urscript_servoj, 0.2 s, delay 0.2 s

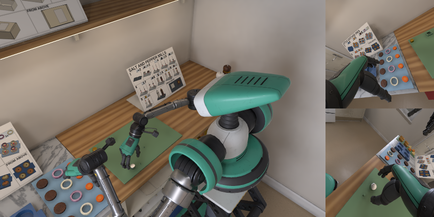R joints 80 -1 -83 80 88 -60 -24, 378 228 66, -1 -1 -100, -17 98 -1, 69, tips 15 5 125, 24 88 126, 6 89 126, -10 41 66, -22 39 60. L joints -4 55 56 126 64 -108 16, 342 481 238, 0 0 -100, -96 -26 0, 96, tips 15 12 123, 21 -106 124, 4 -106 125, -13 -107 122, -28 -104 102. Torso joints 264. Base. Camera -231 654 1037, 52 -55 -65, -73 -69 0
servoj([1.4036, -0.0143, -1.4530, 1.3895, 1.5384, -1.0483, -0.4252]) # right
rq_move(73) # right
set_thumb([0.015, 0.005, 0.125]) # right
set_index([0.024, 0.088, 0.126]) # right
set_middle([0.006, 0.089, 0.126]) # right
set_ring([-0.010, 0.041, 0.066]) # right
set_little([-0.022, 0.039, 0.060]) # right
servoj([-0.0627, 0.9650, 0.9695, 2.2048, 1.1092, -1.8817, 0.2817]) # left
rq_move(0) # left
set_thumb([0.015, 0.012, 0.123]) # left
set_index([0.021, -0.106, 0.124]) # left
set_middle([0.004, -0.106, 0.125]) # left
set_ring([-0.013, -0.107, 0.122]) # left
set_little([-0.028, -0.104, 0.102]) # left
set_torso([0.264])
set_base([0.000, 0.000, 0.0000])

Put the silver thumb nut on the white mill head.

servoj([1.4006, -0.0268, -1.4545, 1.3770, 1.5309, -1.0395, -0.4244]) # right
set_little([-0.021, 0.039, 0.059]) # right
servoj([-0.0625, 0.9644, 0.9701, 2.2038, 1.1096, -1.8815, 0.2808]) # left
set_base([0.000, 0.000, 0.0001])
